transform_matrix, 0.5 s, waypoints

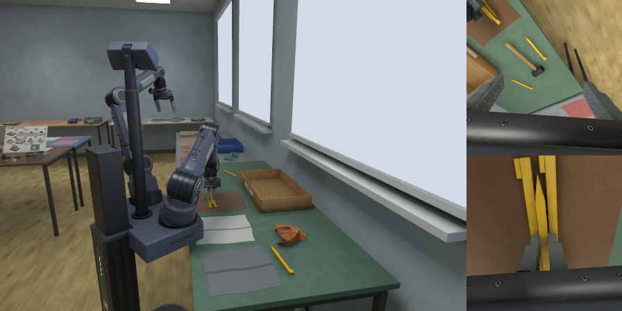R 463 135 26, 0 0 -100, -84 54 0, 11. L 363 421 530, 26 8 -96, -30 95 0, 110. Base. Camera -511 -1096 688, 66 71 -25, 73 -68 0
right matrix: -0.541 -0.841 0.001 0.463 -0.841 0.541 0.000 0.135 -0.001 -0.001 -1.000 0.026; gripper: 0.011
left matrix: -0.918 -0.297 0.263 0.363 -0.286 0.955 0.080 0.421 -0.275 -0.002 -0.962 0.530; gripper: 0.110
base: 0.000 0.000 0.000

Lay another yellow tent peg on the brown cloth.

right matrix: -0.541 -0.841 0.002 0.463 -0.841 0.541 0.001 0.134 -0.002 -0.001 -1.000 0.027; gripper: 0.026
left matrix: -0.918 -0.297 0.263 0.363 -0.286 0.955 0.081 0.421 -0.275 -0.001 -0.962 0.530
